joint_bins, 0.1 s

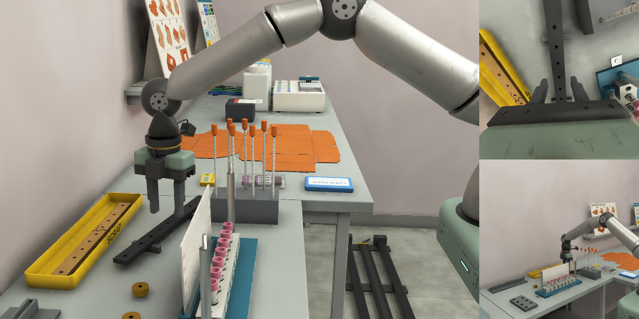R joints 8 51 14 71 -13 59 -66, 684 0 54, 0 0 -100, -96 29 0, 46. Torso joints 533. Camera 451 895 442, 9 -95 -30, -100 -9 0

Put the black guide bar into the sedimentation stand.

128 130 128 129 128 126 128 106 128
